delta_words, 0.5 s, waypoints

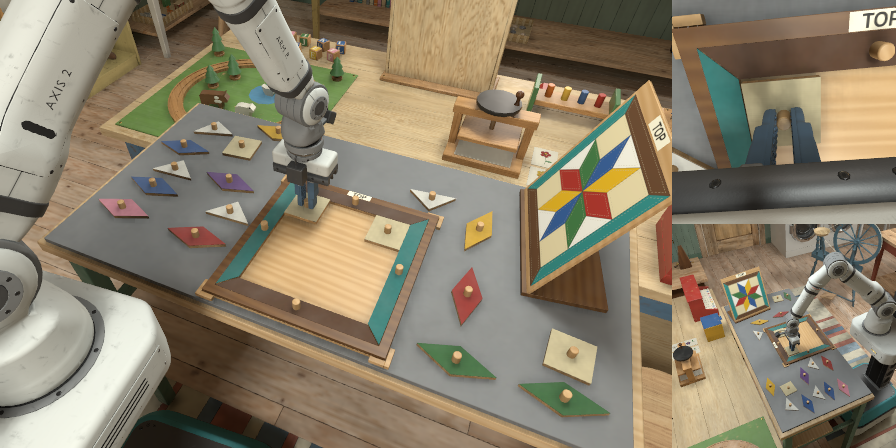R -52 631 668, 0 100 0, 92 0 -39, 12. Camera 680, 0 72 69, 100 -1 0

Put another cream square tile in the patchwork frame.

R left 2 down 7 away 2 close 5
